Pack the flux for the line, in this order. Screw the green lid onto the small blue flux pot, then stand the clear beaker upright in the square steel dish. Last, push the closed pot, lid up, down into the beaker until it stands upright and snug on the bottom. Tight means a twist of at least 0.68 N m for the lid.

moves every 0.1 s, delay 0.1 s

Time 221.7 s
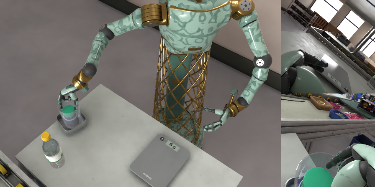C551 R421763449496591460401500512032t513509605i513572606m505536558e462718518 L568773441400507507507498600081t513511603i517411604m503411605e625724479

Rt499487498i500511498m500501504
Rt500486498i501513497m500501503
Rt500484498i501515497
Rt500483498i501517497
Rt500482498i500519497
Rt500481497i500520497
Rt500480496i500521496
Rt500484497i500514497
Rt500493499i500502499
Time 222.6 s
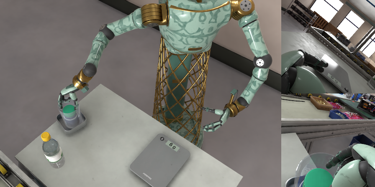C551 R421763449496591460401500512032t513509605i513572606m505536562e462718518 L568773441400507507507498600081t513511603i517411604m503411605e625724479

Rt500502500i500495500m500500498
Rt501511499i501487499m500500497
Rt501513498i501486498
Rt501516497i501484496m500500497
R501498501t499499500i499502500m500500503
Rt499496501m500499503
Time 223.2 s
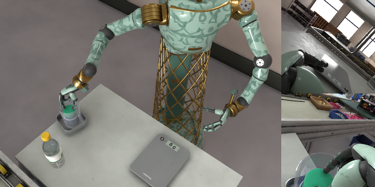C551 R421763449496591460401500512013t514521604i514556604m505536559e462718518 L568773441400507507507498600081t513511603i517411604m503411605e625724479

hold
Rm500501502
Rm500501501
R501500502
R501501502
R501502501e502504497
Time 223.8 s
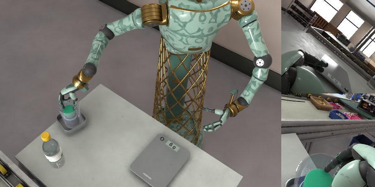C551 R421763449496591460401500512020t513517605i513562605m505536562e462718518 L568773441400507507507498600081t513511603i517411604m503411605e625724479

R501503501
hold
hold
R501502501
Rt499500500
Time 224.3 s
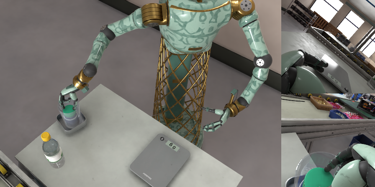C551 R421764449496591459401500512020t513517605i513562605m505536562e463719518 L568773441400507507507498600081t513511603i517411604m503411605e625724479

R501500501t499496500i500503500
R501492501t499486500i500513500
R501481501t499481499i500518499
R503468503t500489500i500511500
R507459506t500496500i500503500e496491505
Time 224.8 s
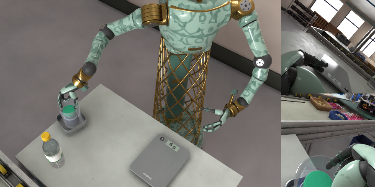C551 R421758449496591460401501512040t512504604i513576605m505537563e461716519 L567773440400507507507498600081t513511603i517411604m503411605e625724479

R517462513t500501500e501497510
R527470519e504501515
R534479523e507503518
R536485525e508500520
R531490521500500500500e504494518
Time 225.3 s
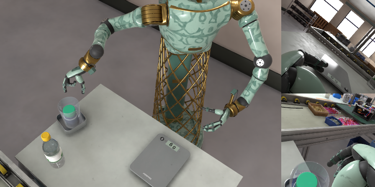C551 R434741457495591459401500512041t513503604i513576605m505537563e464716528 L568773441400507507507498600081t513511603i517411604m503411605e625724479

R523494516e501492513
R513497509e499493507
hold
hold
hold
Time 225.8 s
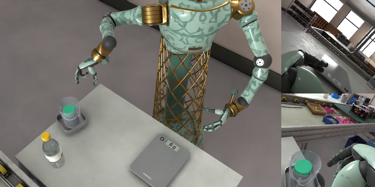C551 R442739462495591459401500511041t513503604i513576605m505537563e465713532 L568773441400507507507498600081t513511603i517411604m503411605e625724479

R501500502
hold
hold
hold
hold
